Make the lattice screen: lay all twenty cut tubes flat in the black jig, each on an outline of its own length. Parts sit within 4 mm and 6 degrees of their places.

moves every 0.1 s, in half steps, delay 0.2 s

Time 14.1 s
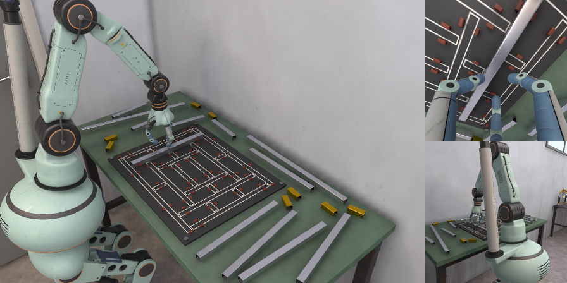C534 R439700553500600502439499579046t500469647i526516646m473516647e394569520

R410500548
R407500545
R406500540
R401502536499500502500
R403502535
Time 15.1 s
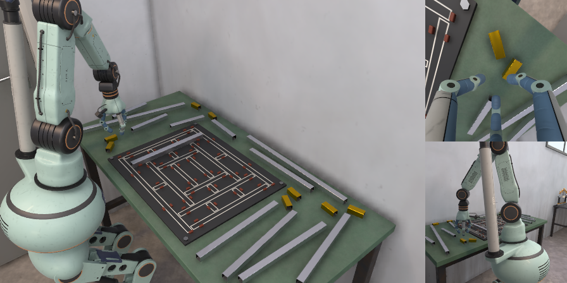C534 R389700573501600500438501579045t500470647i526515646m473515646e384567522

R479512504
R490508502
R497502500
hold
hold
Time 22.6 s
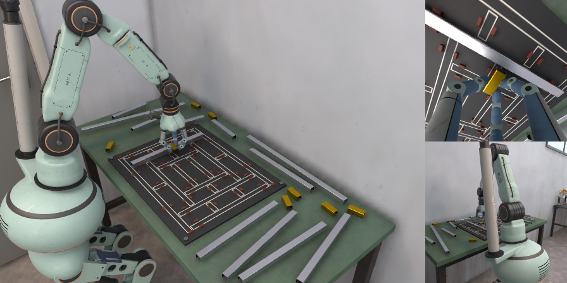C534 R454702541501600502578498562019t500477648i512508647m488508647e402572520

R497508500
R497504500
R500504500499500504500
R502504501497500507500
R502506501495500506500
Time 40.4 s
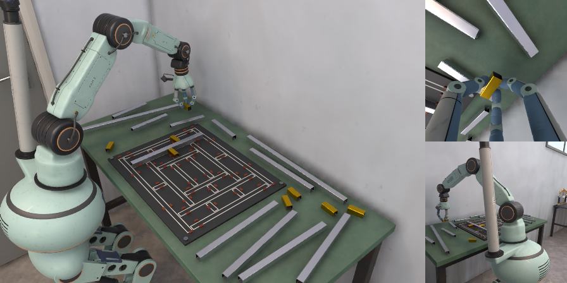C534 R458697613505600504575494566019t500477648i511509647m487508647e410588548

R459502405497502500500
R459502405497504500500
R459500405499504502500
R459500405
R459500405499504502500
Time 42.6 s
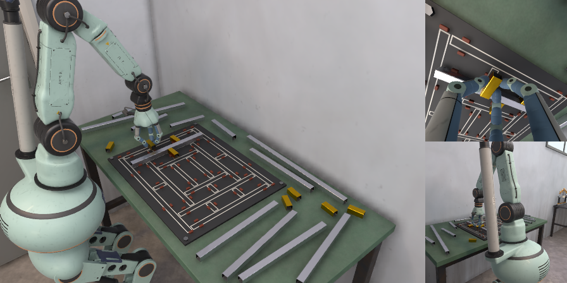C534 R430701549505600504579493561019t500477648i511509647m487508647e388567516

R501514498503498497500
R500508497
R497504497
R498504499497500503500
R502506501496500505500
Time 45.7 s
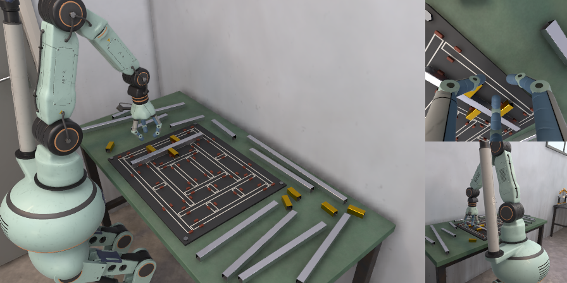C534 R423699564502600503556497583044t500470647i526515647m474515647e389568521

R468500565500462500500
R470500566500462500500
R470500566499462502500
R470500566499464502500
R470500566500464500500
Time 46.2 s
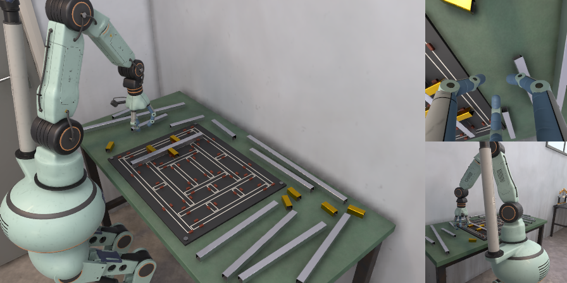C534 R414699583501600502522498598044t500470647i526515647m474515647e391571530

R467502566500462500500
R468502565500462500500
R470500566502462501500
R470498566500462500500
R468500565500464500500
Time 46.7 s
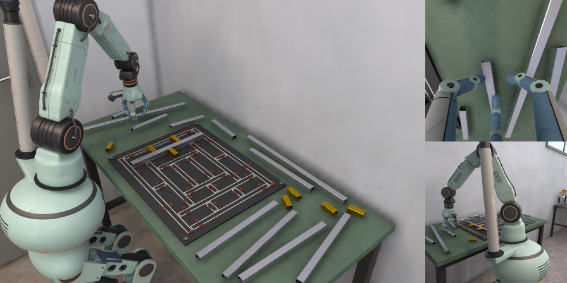C534 R406699601500600501486499599044t500470647i526515647m474515647e391575541

R467500566500464500500
R470500566500462500500
R471504564500462500500
R471506561500466500500
R476510552500470500500
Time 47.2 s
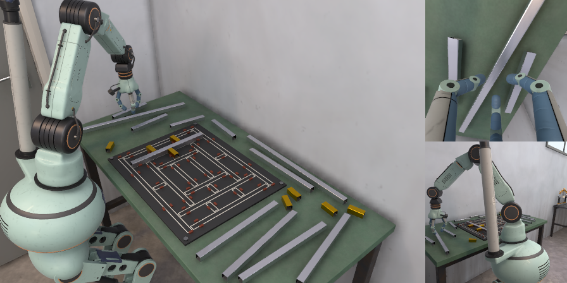C534 R397699619500600500451500587044t500470647i526515647m474515647e389582553

R479512542500476500500
R487514528500484500500
R493512515501490498500
R498508506
R499502502502500501500
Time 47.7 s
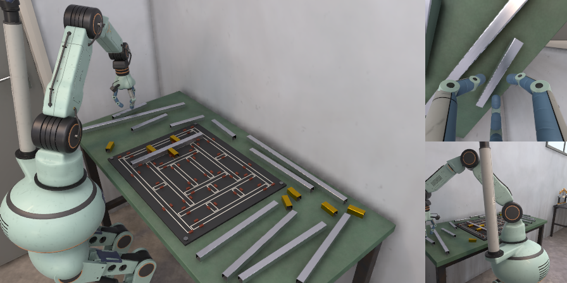C534 R392703631500600499433501574044t500470647i526515647m474515647e387588561

hold
hold
hold
R500514500
R500528500
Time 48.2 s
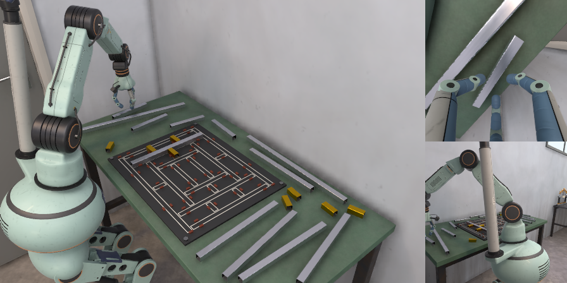C534 R391703631500600500432500573044t500470647i526515647m474515647e387588561

R502530501
R500526500
R500514500
hold
hold
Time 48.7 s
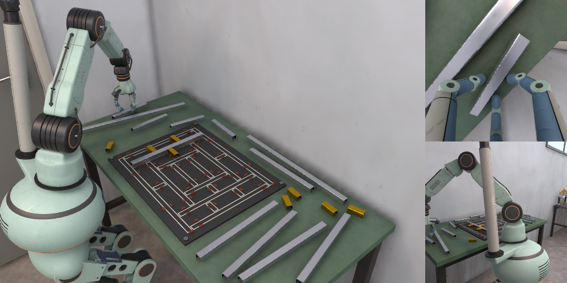C534 R391710631500600500432500573044t500470647i526515647m474515647e388591564

Rt500504501i496498500m504498500
Rt500503501
Rt500503501i496498500
Rt500504501i496498500m504498500
Rt500505501
Rt500506500
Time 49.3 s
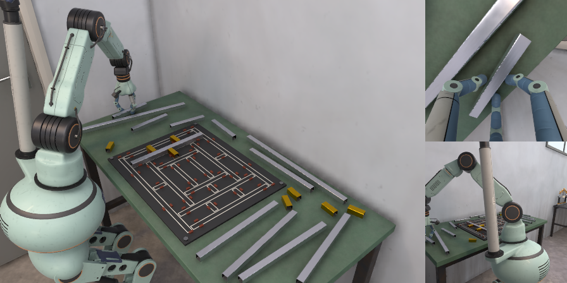C534 R391710631500600500432500573036t500473648i522513647m478513647e388591564

Rt500507499
Rt500509498
Rt500510496i500499499m501498499
Rt500511495i500497499m501497499
Rt500511495i500495499m501495499
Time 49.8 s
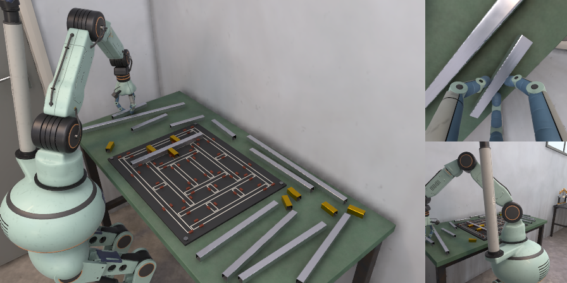C534 R391710631500600500432500573029t500481648i520513647m480513647e388591564

Rt500511495i499493498m501493498
R500498500i498493498m502493498
R500488500i497492498m503492498
R501474498
R502456494
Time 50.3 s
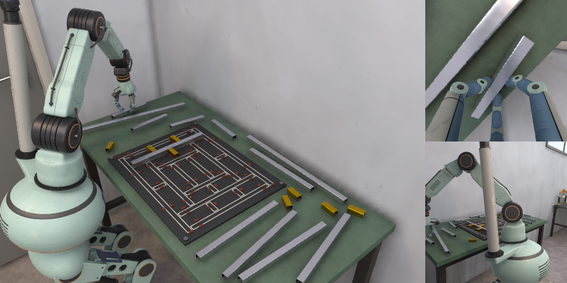C534 R391709631500600500432500573028t500482647i520514646m480514647e387590564

R507446488
R525456463
R543472437500502500500
R555488419500504500500
R560496410
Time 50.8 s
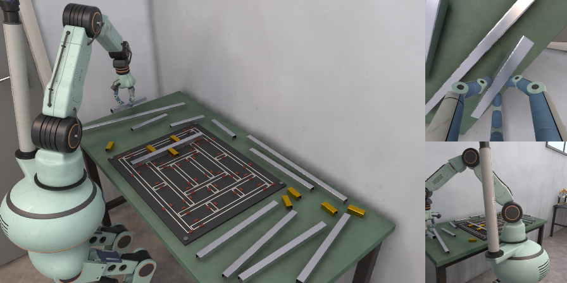C534 R395698626500600500432500574028t500482647i520513647m480513647e389582554

R560498410498502499500
R559500411498502499500
R561500408498502499500
R561500408498502499500
R563500409498504499500
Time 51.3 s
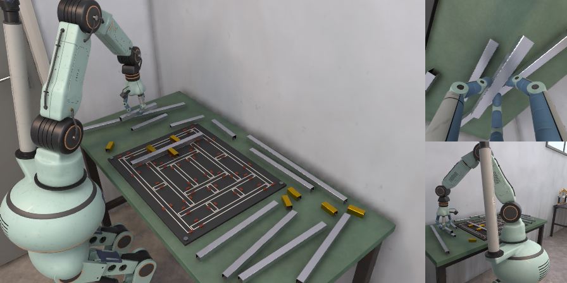C534 R412697601500600501434499575028t500482647i520513647m480513647e393574538

R562500411
R560498410498502499500
R561498408
R561500408498502499500
R563500409498504499500
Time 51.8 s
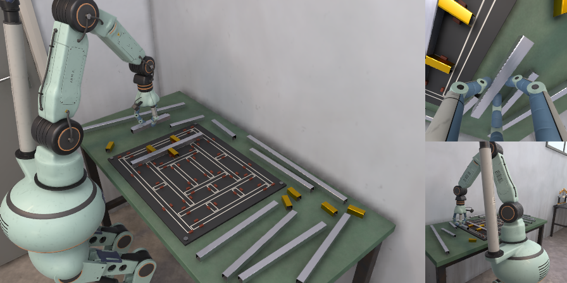C534 R429697576500600501436499577028t500482647i520513647m480513647e394570526

R563500409
R563500409497502500500
R562500411497502500500
R559502414498502499500
R548508428498502499500
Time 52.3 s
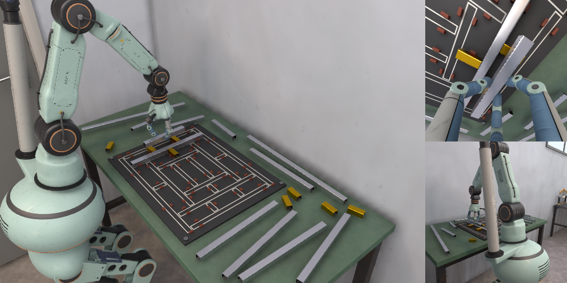C534 R446697551499600501438499578028t500482647i520513647m480513647e396570520

R538514443498502499500
R526516465
R515514481
R506508492
hold
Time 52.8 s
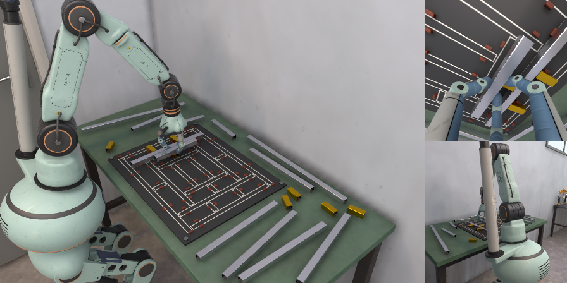C534 R456700535500600501439499579028t500482647i520513647m480513647e402571518

R500500500498500499500
hold
hold
hold
hold
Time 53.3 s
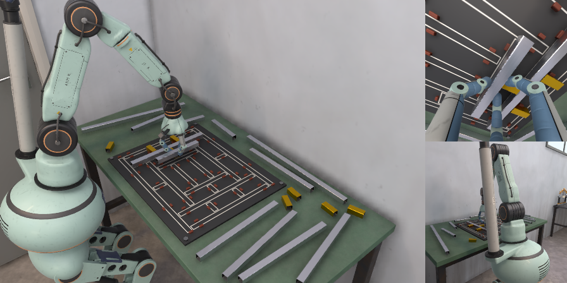C534 R456701534500600500439500579028t500482647i520513647m480513647e402571518

R500506500503500503500
R503514500506500505500
R503518500
R499518502
R496516502
R500512500
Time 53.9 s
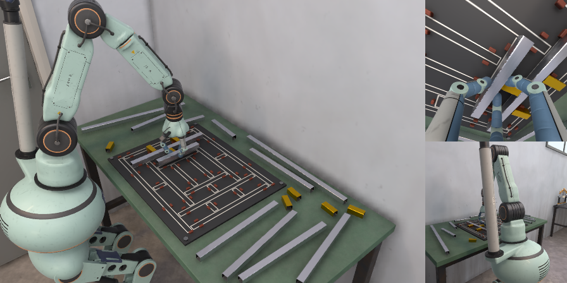C534 R457704535498600503439497579028t500482647i520513647m480513647e406573519

R500510500
R500510500
hold
hold
hold
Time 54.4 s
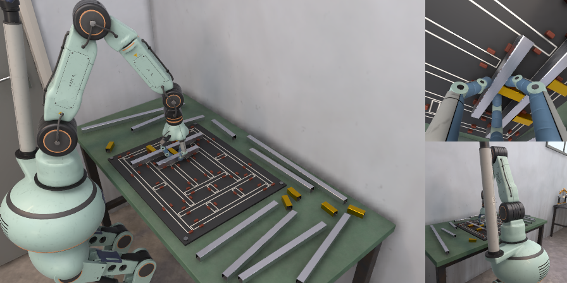C534 R456707535498600502439497579028t500482647i520513647m480513647e408574520

R500500500t500506498i499496499m501496499
Rt500501500i499500500m501500500
Rt500498500i502501500m498501500
R500498500t500496500i504502500m496502500
R500490500t500487499i509504500m491504500
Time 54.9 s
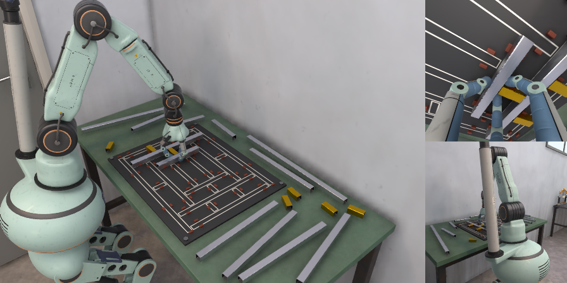C534 R456707535498600502439497579030t500481648i520515647m480515647e408574520

R500478503i509503500m491503500
R501466518500502500500t500494499i504500500m497500500
R501462540500504500500i499498500m501498500
R503474567500504500500
R505488589500506500500
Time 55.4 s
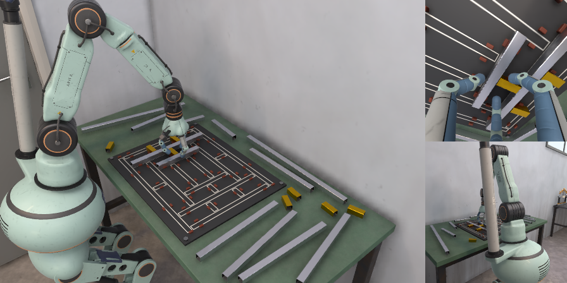C534 R457701539498600502440497580047t500469647i528516647m473517647e403572519

R505498602500508500500
R505500605500508500500
R505500605500506500500
R505500605500506500500
R507500603500508500500
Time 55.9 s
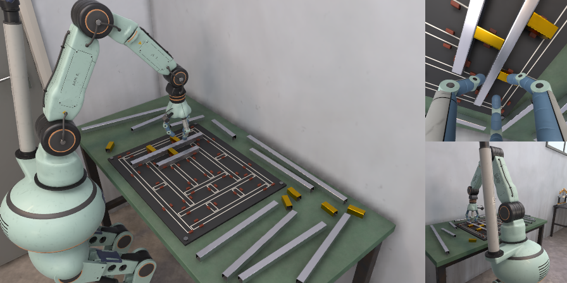C534 R458699566499600501445499584045t500470647i526515647m474516647e407576529

R505500605501508498500
R504502601501506498500
R505502596500506500500
R504506581500506500500
R504510562501504498500
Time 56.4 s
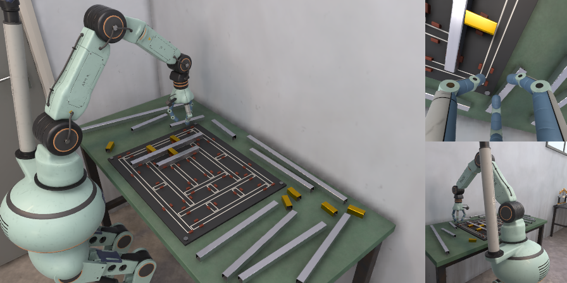C534 R460699594499600500451500587044t500470647i526515647m474516647e412585543

R503510541501502498500
R501510521
R501506508
hold
hold
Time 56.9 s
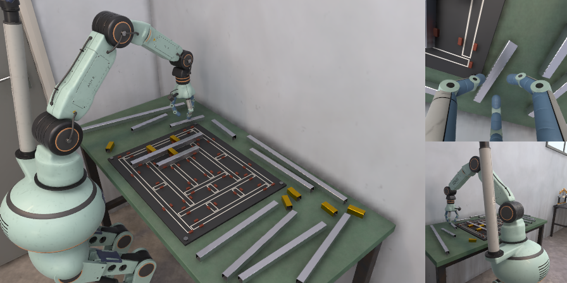C534 R460702604500600500453500588044t500470647i526515647m474516647e414591549

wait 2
R500516500500502500500
R501530498
R501532498
R500524500
R500512500
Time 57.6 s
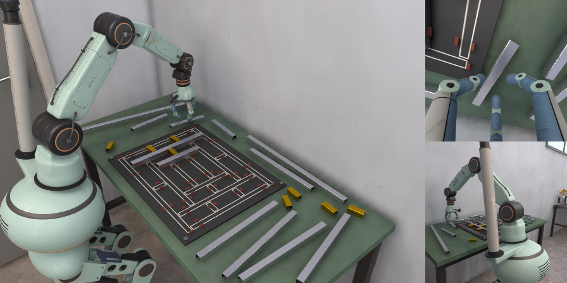C534 R460706604500600500454500589044t500470647i526515647m474516647e415593550

hold
R500500500
hold
Rt500504501i497498500m504497500
Rt500503501
Rt500503501i497498500
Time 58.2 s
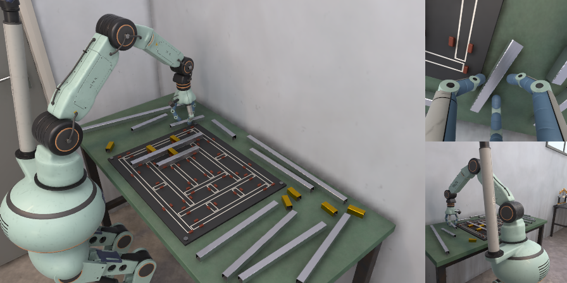C534 R460708604500600500454500589043t500471647i525515647m475515647e415593550

Rt500504501i496498500m504498500
Rt500505501i497498500
Rt500506500
Rt500507499
Rt500508498i499499500
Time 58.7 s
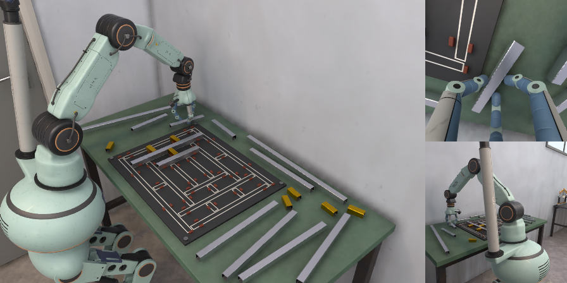C534 R460708604500600500454500589031t500477649i521512647m480512647e415593550

Rt500509497m500498499
Rt500511496i498497500
Rt500511495i498496499m500496499
Rt500511494i497493498m500494498
Rt500511495m501493498
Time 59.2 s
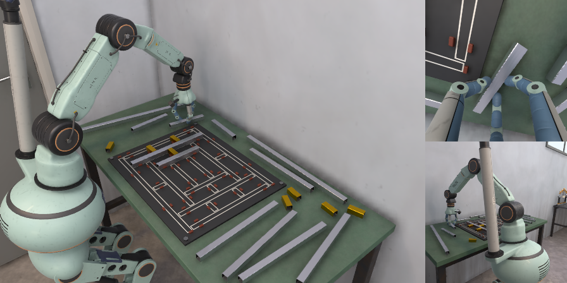C534 R460708604500600500454500589028t500482648i520514647m480514647e415593550

R500498500m503492498
R500488500
R500474500
R501458496500502500500
R502448488500506500500
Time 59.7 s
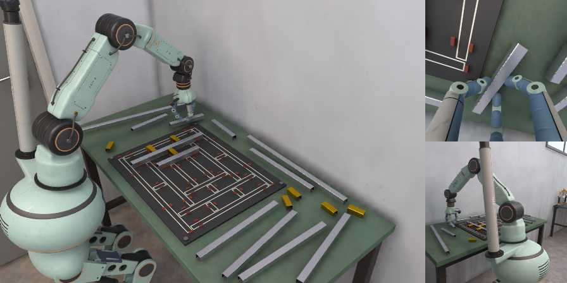C534 R460706604500600500454500589028t500482647i520514647m480513647e415592550

R506456467500516500500
R511472445500526500500
R515486430500534500500
R516496426499536502500
R518500424499538502500
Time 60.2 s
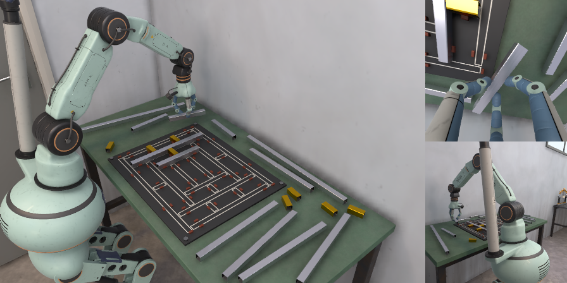C534 R463696593500600500471500596028t500482647i520514647m480513647e412585541

R519500423500538500500
R516500423500536500500
R516500423500536500500
R518500424497538500500
R518500424497538500500
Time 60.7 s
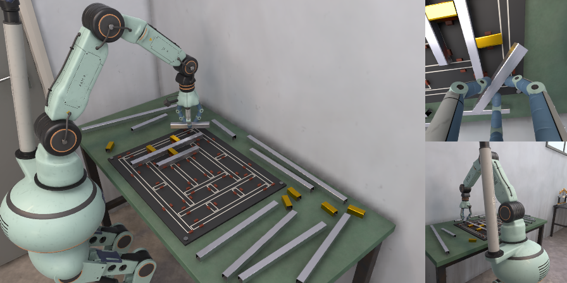C534 R467696572500600501507499600028t500482647i520514647m480513647e411580532

R516500423500538500500
R515500424500536500500
R518498424498536499500
R519498423498538499500
R516500423499538502500
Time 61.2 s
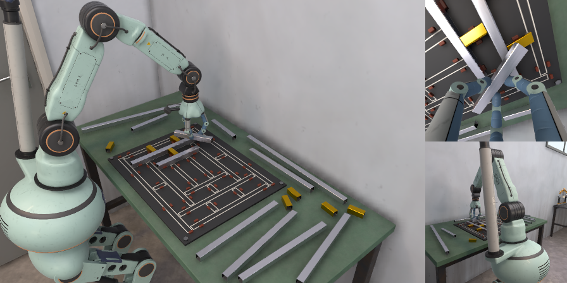C534 R472696551500600500541500591028t500482647i520514647m480513647e411577524

R516500423499538502500
R516502423500536500500
R515504430498534499500
R513508439498530499500
R511512452500524500500
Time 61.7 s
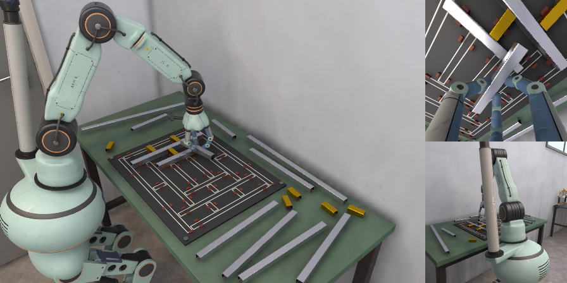C534 R476697530500600500571500571028t500482647i519514647m480513647e412576518

R508514468500516500500
R504514483497508500500
hold
hold
R500500500
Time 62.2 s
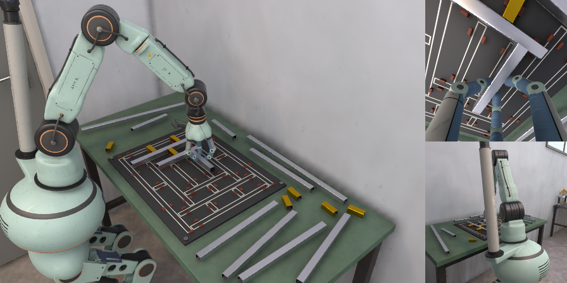C534 R478700522500600500579500561028t500482647i520514647m480513647e415577516

hold
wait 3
R498506499505498497500
R498512499507496495500
R497516500
R497518503501498498500
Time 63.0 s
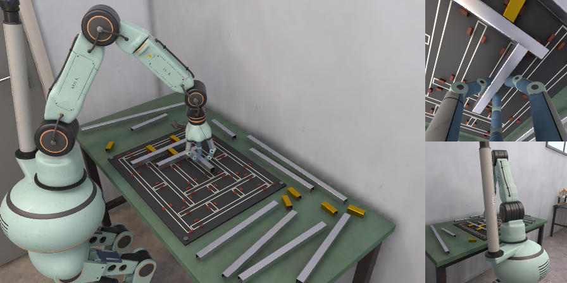C534 R478701522501600502579498562028t500482647i519514647m480513647e415577515

R499516502
R500512500
R500512500
R500510500
R500504500
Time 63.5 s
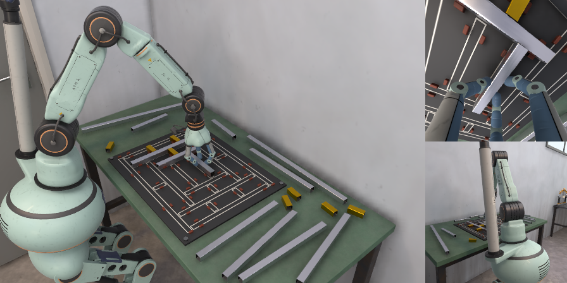C534 R478705522502600503578496563028t500482647i520514647m480513647e417579516

hold
R500500500
hold
Rt500508497i498495499m502495499
Rt500503499i499498500m501498500
Rt500499500i501501500m499500500
Rt500497500i503501500m497501500
R500498500t500495500i505502500m495502500
R500490500t500488499i509503500m491504500
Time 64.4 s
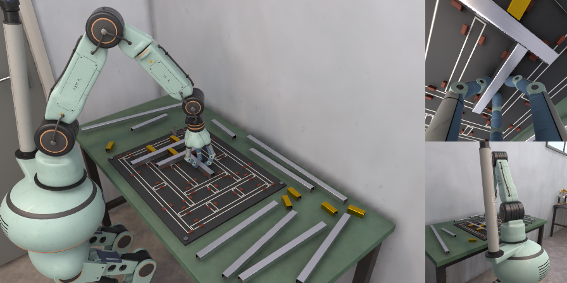C534 R478706522502600503578496563030t500480648i520515647m479514647e418579516

R500478503t500491499i507502499m493503499
R505470517500502500500i502499499m499500499
R511472534
R523480560499502502500m502498500
R531490582499504502500t500501500i499499500
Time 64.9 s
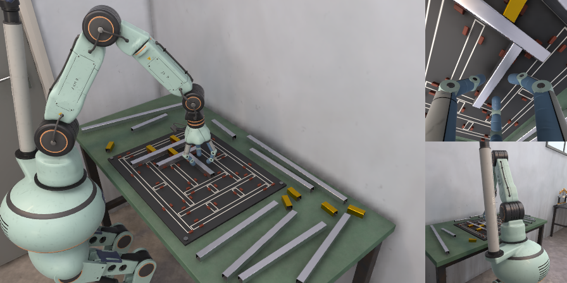C534 R479701524503600503578496562047t500469647i527516646m472516646e415577517

R533498593
R536500596500504500500
R537500597500504500500
R536500599500504500500
R535500597499504502500
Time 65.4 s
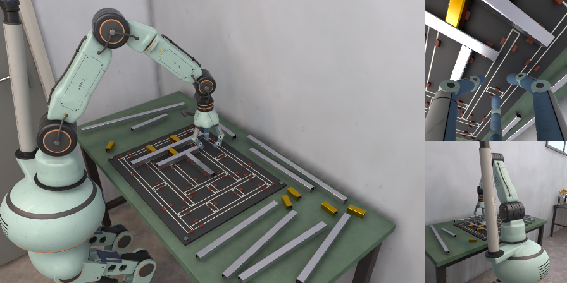C534 R487699548502600501580498559044t500470647i526515646m474515646e422584526

R536500596500504503500
R535502593502504501500
R534506589
R527510575500502500500
R520514558
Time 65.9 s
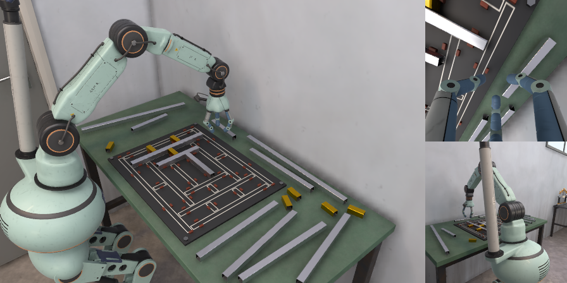C534 R497700574500600500583500556044t500470647i526515646m474515646e430598538

R514514534501502498500
R508512519
R502508507
hold
hold
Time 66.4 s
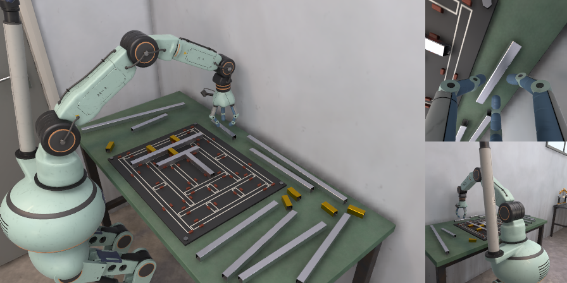C534 R501703586500600500584500555044t500470647i526515646m474515646e434605543

hold
hold
R500516500
R500530500
R500530500
R500524500
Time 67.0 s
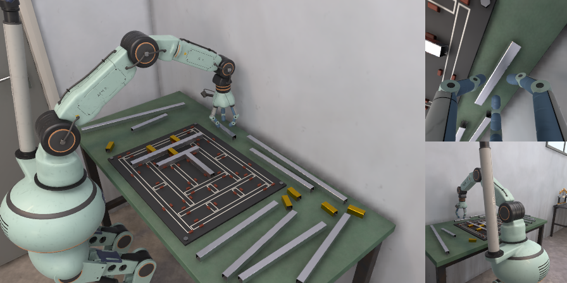C534 R501706586500600500584500555044t500470647i526515646m474515646e434607544

R500514500
hold
hold
hold
Rt500503501i497498501m503499501
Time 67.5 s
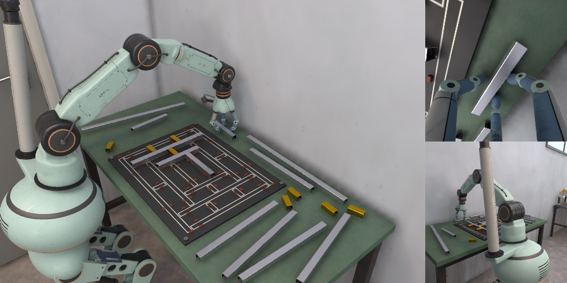C534 R501710586500600500583500555044t500470647i526515646m474515646e435608544

hold
Rt500503501i497498500m503498500
Rt500504501i495498500m504497500
Rt500505500i496498499m504498499
Rt500506500m503498500
Rt500506499
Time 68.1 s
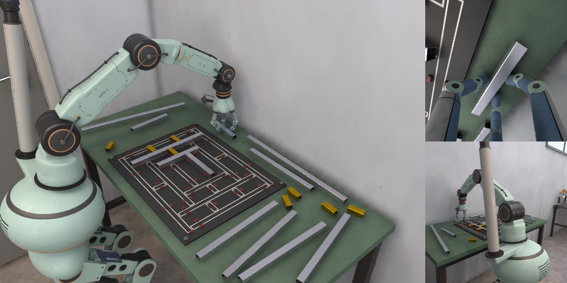C534 R501710586500600500583500555033t500476648i521512647m478512647e435608544

Rt500507499
Rt500508498i499498500m502499499
Rt500508498m503497499
Rt500510496i498495500m503496498
Rt500511495i498494499m503494498
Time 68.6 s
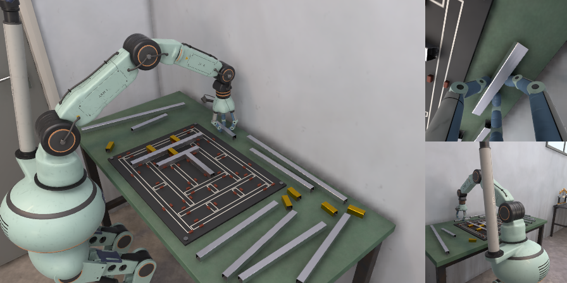C534 R501710586500600500583500555029t500481648i520513647m480513647e435608544

R500498500t500512495i498493499m503492498
R500490500i497492498
R500476500
R498460499
R496448492
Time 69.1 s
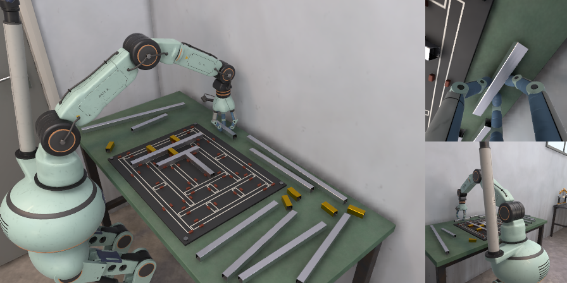C534 R501707586500600500583500555028t500482648i520513648m480513647e434607544

R484456469
R473468445500498500500
R464482424
R458494412499498502500
R453500408499498502500
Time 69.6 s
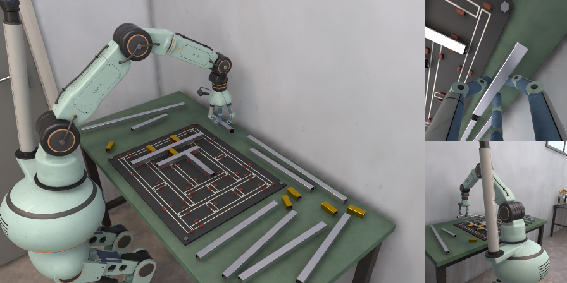C534 R496697575501600500583499556028t500482648i520513648m480513647e428594537

R455500410499498502500
R455500407499498502500
R455500407500498500500
R455500410500498500500
R453500408499496502500
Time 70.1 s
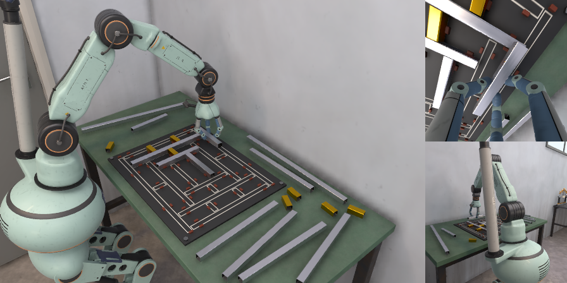C534 R483698549501600501582499557028t500482648i520513647m480513647e418581525

R455500410
R455500410497498500500
R457500414497498500500
R460504416499498502500
R467508430499498502500
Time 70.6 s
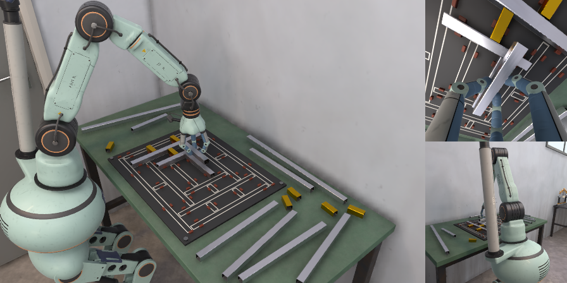C534 R471698524501600500580499560028t500482648i520513647m480513647e408574516

R474512446
R484514466
R491512482
R497508495
hold
